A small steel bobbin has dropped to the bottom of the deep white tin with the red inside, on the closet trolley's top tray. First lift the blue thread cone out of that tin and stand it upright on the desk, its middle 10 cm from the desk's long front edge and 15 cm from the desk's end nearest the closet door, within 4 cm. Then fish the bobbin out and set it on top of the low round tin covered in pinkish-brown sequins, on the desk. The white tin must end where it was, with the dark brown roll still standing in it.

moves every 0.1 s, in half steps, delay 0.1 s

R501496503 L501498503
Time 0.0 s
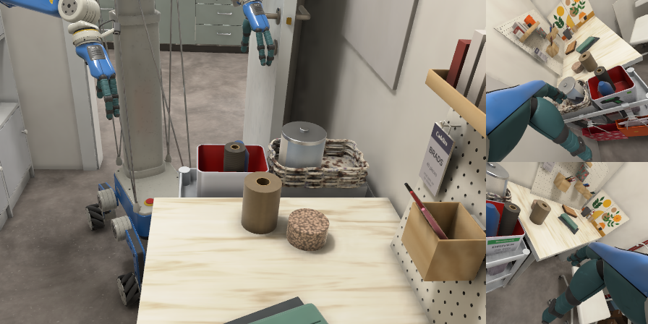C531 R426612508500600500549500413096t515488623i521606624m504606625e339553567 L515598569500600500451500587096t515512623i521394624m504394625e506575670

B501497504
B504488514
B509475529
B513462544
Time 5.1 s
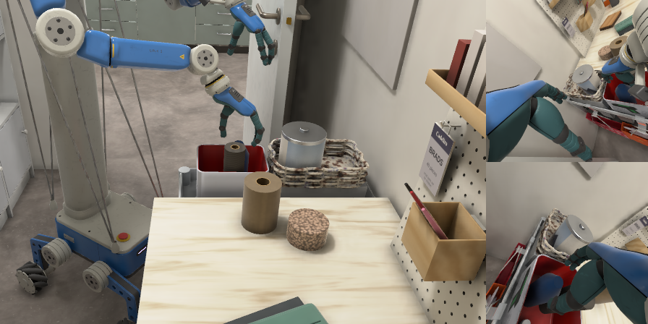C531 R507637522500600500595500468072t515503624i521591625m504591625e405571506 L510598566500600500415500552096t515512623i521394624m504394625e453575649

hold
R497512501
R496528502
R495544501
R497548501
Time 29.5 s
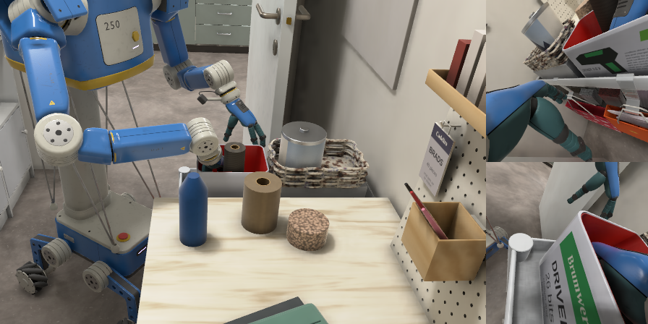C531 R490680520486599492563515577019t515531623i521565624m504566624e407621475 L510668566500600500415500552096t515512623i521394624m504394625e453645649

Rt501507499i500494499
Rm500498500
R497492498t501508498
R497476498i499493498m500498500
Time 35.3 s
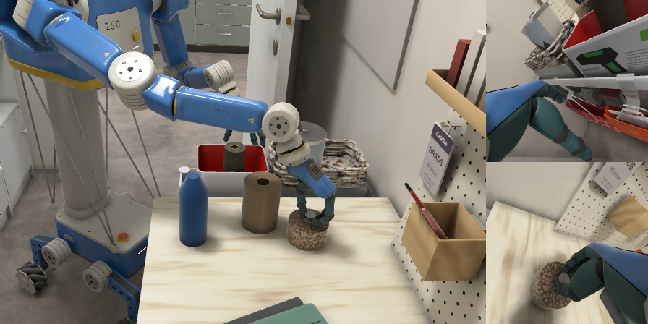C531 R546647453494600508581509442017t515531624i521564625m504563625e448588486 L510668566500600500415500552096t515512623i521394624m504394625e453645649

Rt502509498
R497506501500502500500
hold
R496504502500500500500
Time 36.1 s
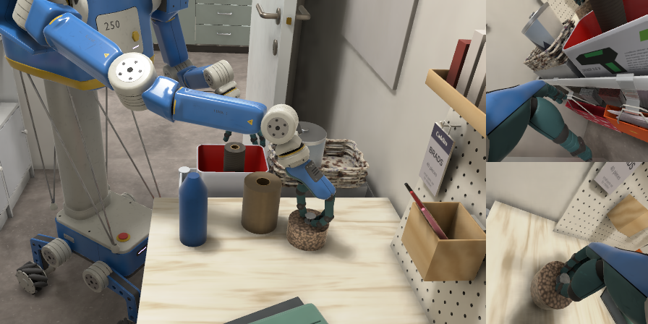C531 R546648453495600507581508442017t515531624i521563625m504563624e448589486 L510668566500600500415500552096t515512623i521394624m504394625e453645649

Rt500499500i500499500m500499500
Rt500498500i500502500m500502500
Rt500496500i500505500m500505500
hold
hold
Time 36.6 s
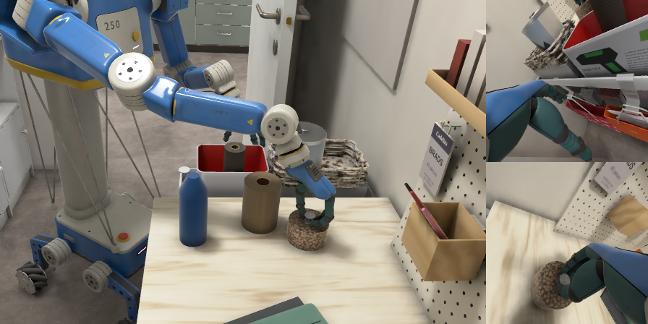C531 R546648453496600507581508442021t515528624i521564625m504564624e448589486 L510668566500600500415500552096t515512623i521394624m504394625e453645649

Ri500505501
Rm500502501
R496494500t500488500i500518501m500515501
R496476500t500484500i500526500m500522500
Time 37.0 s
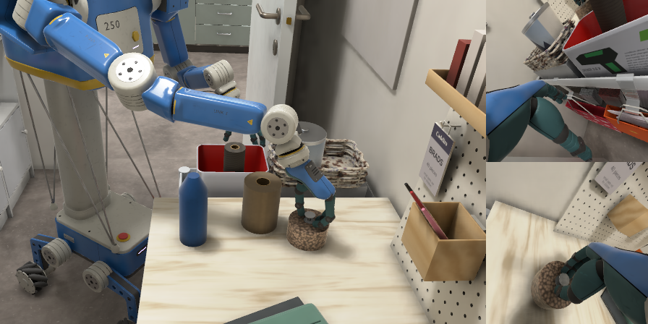C531 R546648453496600507581508442025t515526624i521566624m504567624e448589486 L510668566500600500415500552096t515512623i521394624m504394625e453645649

R496450500t500486500i500525499m500523500
R493420503t500492500i500509499m500509500
R482402506i500497500m500499500e477474460
R470396510i500493501m500495500
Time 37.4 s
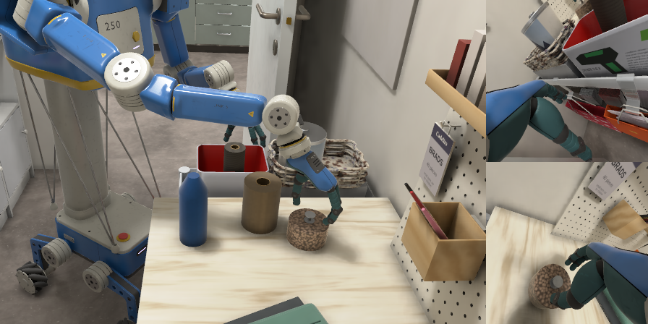C531 R546640453495600508581508442065t515511624i521592624m504590625e446587483 L510668566500600500415500552096t515512623i521394624m504394625e453645649

R459402513
R450416517
R451434515i500499500
R459454513
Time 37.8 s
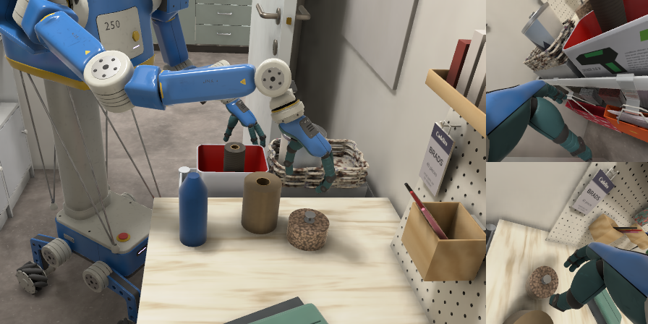C531 R539622455496600507581508442061t515509624i521585625m504585625e439584473 L510668566500600500415500552096t515512623i521394624m504394625e453645649

R476472509
R489486507
R496494502
hold
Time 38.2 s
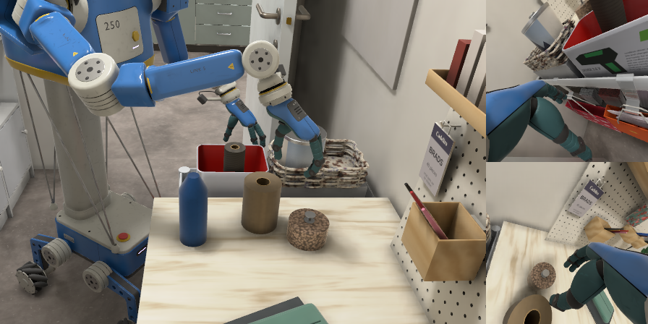C531 R534616457495600507581508442061t515509624i521584625m504585625e434584469 L510668566500600500415500552096t515512623i521394624m504394625e453645649

hold
hold
hold
hold
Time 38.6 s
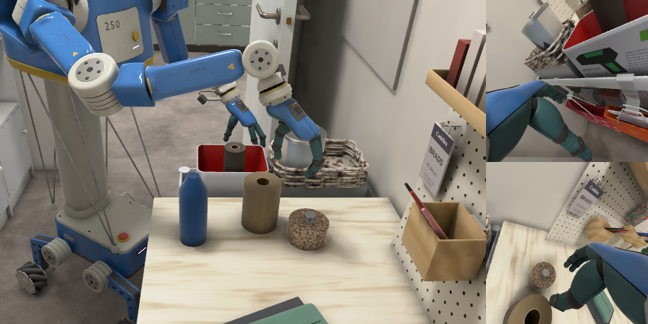C531 R534616457495600508581508442061t515509624i521584625m504585625e434584469 L510668566500600500415500552096t515512623i521394624m504394625e453645649

hold
hold
hold
hold
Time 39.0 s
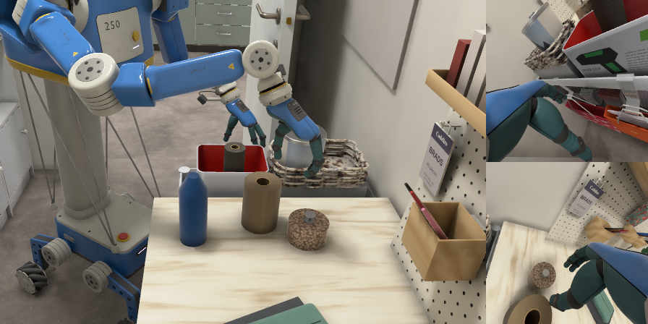C531 R534616457495600508581508442061t515509624i521584625m504585625e434584469 L510668566500600500415500552096t515512623i521394624m504394625e453645649

hold
hold
hold
hold
